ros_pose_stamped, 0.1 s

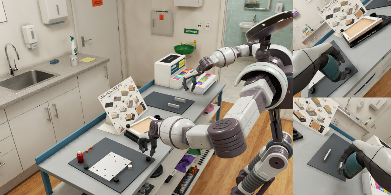R 597 -280 164, 0 1 -100, 100 -5 0, 24, tips 21 35 153, 30 80 155, 6 80 154. L 531 466 82, 0 0 -100, -96 27 0, 36, tips 21 -30 153, 33 -86 155, 9 -86 155. Base. Camera -115 1495 1023, 48 -76 -44, -85 -52 -3
right_pose: {position: {x: 0.5973, y: -0.2804, z: 0.1644}, orientation: {x: -0.724, y: -0.690, z: -0.002, w: 0.004}}
right_gripper: {position: 0.0244}
right_thumb: {thumb_x: 0.0213, thumb_y: 0.0354, thumb_z: 0.1528}
right_index: {index_x: 0.0300, index_y: 0.0802, index_z: 0.1547}
right_middle: {middle_x: 0.0059, middle_y: 0.0802, middle_z: 0.1543}
left_pose: {position: {x: 0.5314, y: 0.4661, z: 0.0816}, orientation: {x: 0.605, y: -0.796, z: 0.000, w: 0.001}}
left_gripper: {position: 0.0359}
left_thumb: {thumb_x: 0.0212, thumb_y: -0.0300, thumb_z: 0.1531}
left_index: {index_x: 0.0332, index_y: -0.0864, index_z: 0.1548}
left_middle: {middle_x: 0.0091, middle_y: -0.0861, middle_z: 0.1546}
base: {forward: 0.0000, left: 0.0000, turn_left: 0.000}

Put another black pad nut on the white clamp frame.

right_pose: {position: {x: 0.5985, y: -0.2801, z: 0.1641}, orientation: {x: -0.724, y: -0.690, z: -0.002, w: 0.004}}
right_gripper: {position: 0.0249}
right_thumb: {thumb_x: 0.0214, thumb_y: 0.0347, thumb_z: 0.1529}
right_index: {index_x: 0.0300, index_y: 0.0803, index_z: 0.1547}
right_middle: {middle_x: 0.0060, middle_y: 0.0796, middle_z: 0.1543}
left_pose: {position: {x: 0.5315, y: 0.4662, z: 0.0546}, orientation: {x: 0.612, y: -0.791, z: -0.001, w: -0.002}}
left_thumb: {thumb_x: 0.0220, thumb_y: -0.0298, thumb_z: 0.1532}
left_index: {index_x: 0.0333, index_y: -0.0867, index_z: 0.1548}
